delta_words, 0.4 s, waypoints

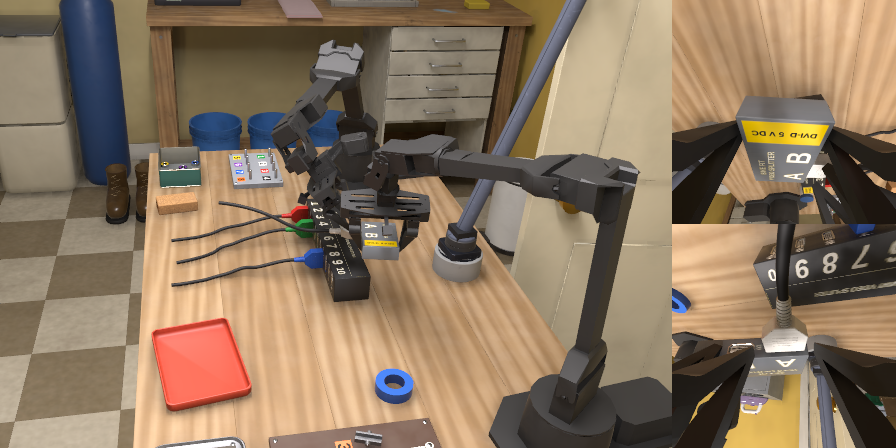R 63 641 1111, 61 78 -11, -1 14 99, 54. L 113 645 1038, 1 97 25, -100 1 2, 65. Camera 800, 3 51 86, 100 -5 0

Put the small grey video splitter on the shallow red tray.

R left 43 up 66 away 9 tipnear 1 cw 2 L left 7 up 2 near 2 ccw 1 close 5
